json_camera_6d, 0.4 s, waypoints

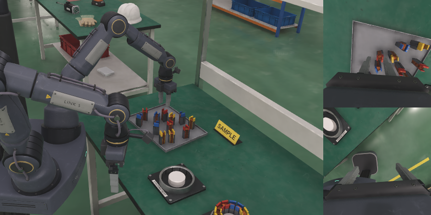R -128 195 1059, -4 86 51, -5 51 -86, 110. L 13 -24 1763, -4 86 51, 69 39 -61, 37. Base. Camera 980, 4 -86 -51
{"right": {"position": [-0.128, 0.195, 1.059], "rotation": [0.998, 0.065, -0.022, -0.052, 0.508, -0.860], "gripper": 0.110}, "left": {"position": [0.013, -0.024, 1.763], "rotation": [0.722, -0.327, 0.610, 0.691, 0.394, -0.607], "gripper": 0.037}, "base": [0.000, 0.000, 0.000]}

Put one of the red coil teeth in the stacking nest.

{"right": {"position": [-0.128, 0.195, 1.059], "rotation": [0.998, 0.065, -0.021, -0.052, 0.509, -0.859], "gripper": 0.110}, "left": {"position": [0.015, -0.017, 1.753], "rotation": [0.716, -0.330, 0.615, 0.697, 0.391, -0.602], "gripper": 0.037}, "base": [0.000, 0.000, 0.000]}
